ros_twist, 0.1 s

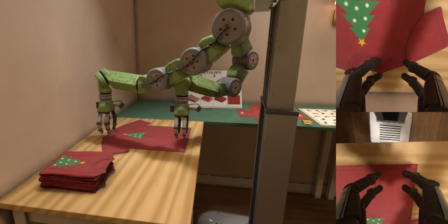R 289 39 63, 1 0 -100, -10 100 0, 46, tips 18 -31 147, 18 31 146, -18 31 146, -18 -30 146. L 654 77 63, 0 1 -100, -10 99 1, 46, tips 18 31 147, 18 -31 147, -18 -31 147, -18 31 147. Base. Camera 58 1087 467, 26 -93 -27, -96 -27 -1

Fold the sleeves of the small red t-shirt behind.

right_twist: {linear: {x: -0.004, y: 0.009, z: -0.061}, angular: {x: 0.00, y: 0.00, z: 0.00}}
right_gripper: {position: 0.046}
right_thumb: {thumb_x: 0.000, thumb_y: 0.000, thumb_z: 0.000}
right_index: {index_x: 0.000, index_y: 0.000, index_z: 0.000}
right_middle: {middle_x: 0.000, middle_y: 0.000, middle_z: 0.000}
right_ring: {ring_x: 0.000, ring_y: 0.000, ring_z: 0.000}
left_twist: {linear: {x: 0.003, y: 0.003, z: -0.066}, angular: {x: 0.00, y: 0.00, z: 0.00}}
left_gripper: {position: 0.046}
left_thumb: {thumb_x: 0.000, thumb_y: 0.000, thumb_z: 0.000}
left_index: {index_x: 0.000, index_y: 0.000, index_z: 0.000}
left_middle: {middle_x: 0.000, middle_y: 0.000, middle_z: 0.000}
left_ring: {ring_x: 0.000, ring_y: 0.000, ring_z: 0.000}
cmd_vel: {linear: {x: 0.000, y: 0.000}, angular: {z: 0.00}}
